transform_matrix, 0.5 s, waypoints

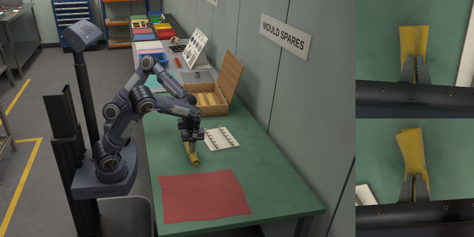R 473 -91 38, 0 0 -100, -100 -5 0, 4. L 465 24 36, 0 0 -100, 100 5 0, 5. Base. Camera 292 -1295 948, 8 86 -51, 99 -10 -2
right matrix: 0.048 -0.999 0.005 0.473 -0.999 -0.048 0.004 -0.091 -0.004 -0.005 -1.000 0.038; gripper: 0.004
left matrix: -0.049 0.999 -0.002 0.465 0.999 0.049 -0.001 0.024 -0.001 -0.002 -1.000 0.036; gripper: 0.005
base: 0.000 0.000 0.000

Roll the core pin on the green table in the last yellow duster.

right matrix: 0.047 -0.999 0.001 0.457 -0.999 -0.047 0.004 -0.094 -0.004 -0.001 -1.000 0.047; gripper: 0.007
left matrix: -0.048 0.999 -0.002 0.465 0.999 0.048 0.000 0.023 0.000 -0.002 -1.000 0.031; gripper: 0.007
